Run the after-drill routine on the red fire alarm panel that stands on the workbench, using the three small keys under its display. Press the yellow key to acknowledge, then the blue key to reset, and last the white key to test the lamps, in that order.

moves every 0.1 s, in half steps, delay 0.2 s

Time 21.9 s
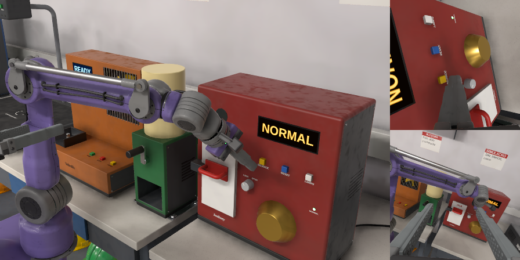C521 R434565419552507585584480450080e333563444 L539615482561571535443570457000e403563495

L517500517
L514500515
hold
L502500504
hold
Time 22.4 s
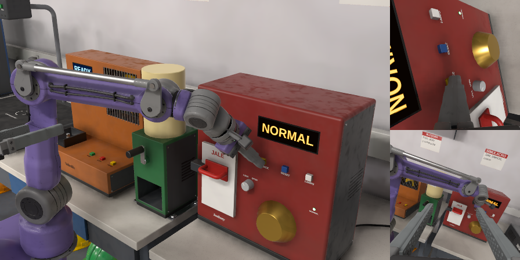C521 R434565419552507585584480450080e333563444 L543616486561571535443570457000e405564495

hold
L492500493
L486500483
L489500470
L501500459
L522500450503498500500
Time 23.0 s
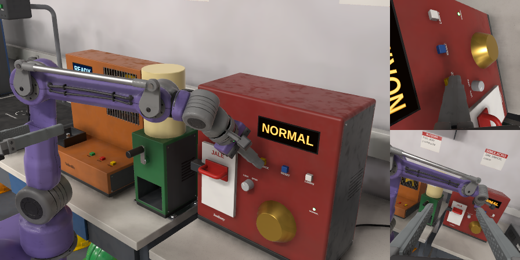C521 R434565419552507585584480450080e333563444 L541616484561571535443570457000e405563495

L542502452
L549502465
L546500484
L536500502
L525500514
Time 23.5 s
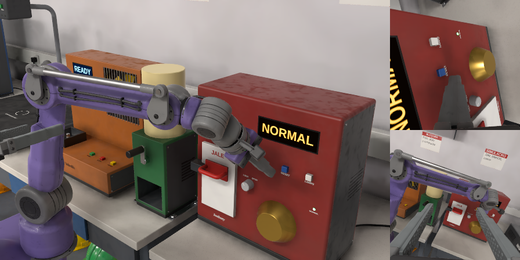C521 R434565419552507585584480450080e333563444 L550616473561570537444571458000e417566490

L518498516
L514498515
hold
hold
L505500504
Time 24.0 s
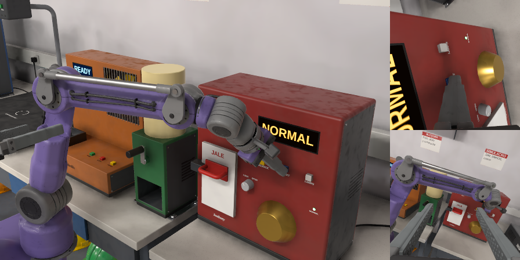C521 R434565419552507585584480450080e333563444 L555616476561571536443571457000e420567489

hold
L503500503
L495500493
L487500481
L489500467501500498500
L500500457
L522500450
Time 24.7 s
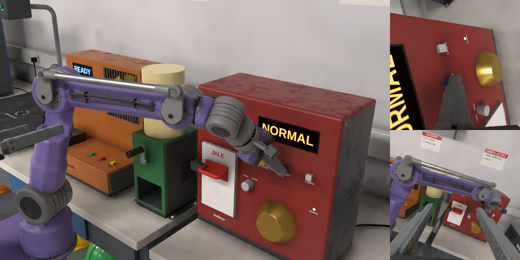C521 R434565419552507585584480450080e333563444 L553616472561570537444571458000e419567489

L542500452502500501500
L549502465
L546502484503498500500
L534500503
L525498514
